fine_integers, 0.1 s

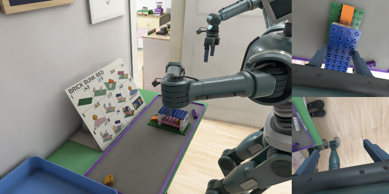R 380 -276 229, 0 0 -100, 0 -100 0, 110. L 410 159 95, 1 -1 -100, 4 -100 1, 62. Base. Camera 54 998 675, 45 -75 -49, -86 -51 -1
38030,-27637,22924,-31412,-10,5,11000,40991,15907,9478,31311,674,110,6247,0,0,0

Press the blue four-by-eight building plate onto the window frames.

38026,-27638,22927,-31413,-11,3,11000,40954,15926,9459,31311,681,114,5247,-6,7,0
